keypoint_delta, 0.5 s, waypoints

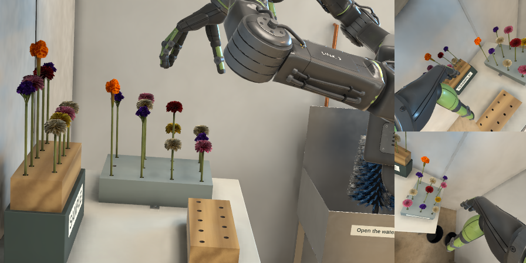R 175 197 1789, 0 100 0, -95 0 32, 96, tips 15 -12 123, 21 106 124, 4 106 125, -13 107 122, -28 104 102. L 12 225 1386, 0 100 0, 95 0 -32, 96, tips 15 12 123, 21 -106 124, 4 -106 125, -13 -107 122, -28 -104 102. Base. Camera 631, 2 26 97, 100 -8 0

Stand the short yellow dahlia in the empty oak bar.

R504499500499500499499500499 L504499500499500500499499500 B461453621
